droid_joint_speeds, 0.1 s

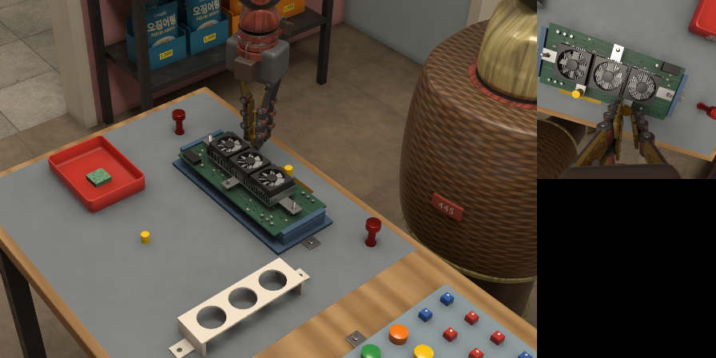R joints 42 7 42 104 0 26 -57, 364 -299 82, 0 0 -100, 26 -97 0, 12. Torso joints 265. Camera 1139 458 885, -56 -52 -64, -70 71 3

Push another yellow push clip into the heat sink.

[0.01, 0.04, 0.02, -0.02, 0.00, -0.04, -0.01, 1.00, 0.000]
